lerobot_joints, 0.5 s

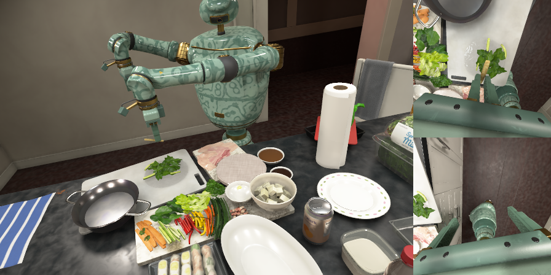R joints 134 58 -112 112 -106 113 -142, 420 -290 239, 0 0 -100, -42 -91 0, 110. L joints 105 -2 -94 36 137 -116 39, 611 49 179, -1 -1 -100, -60 -80 1, 9. Torso joints 348. Camera 1096 682 614, -66 -55 -51, -57 81 -13
{"right_j1.pos": 133.8, "right_j2.pos": 58.3, "right_j3.pos": -112.1, "right_j4.pos": 111.7, "right_j5.pos": -106.1, "right_j6.pos": 113.5, "right_j7.pos": -142.0, "right_grip.pos": 100, "left_j1.pos": 104.7, "left_j2.pos": -1.9, "left_j3.pos": -93.7, "left_j4.pos": 35.7, "left_j5.pos": 137.5, "left_j6.pos": -116.3, "left_j7.pos": 39.2, "left_grip.pos": 9, "t1.pos": 348.0}

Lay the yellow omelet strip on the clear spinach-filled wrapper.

{"right_j1.pos": 130.7, "right_j2.pos": 60.9, "right_j3.pos": -104.3, "right_j4.pos": 114.7, "right_j5.pos": -110.5, "right_j6.pos": 118.9, "right_j7.pos": -142.2, "right_grip.pos": 100, "left_j1.pos": 102.5, "left_j2.pos": 2.0, "left_j3.pos": -81.6, "left_j4.pos": 45.0, "left_j5.pos": 130.1, "left_j6.pos": -123.2, "left_j7.pos": 48.8, "left_grip.pos": 7, "t1.pos": 296.5}
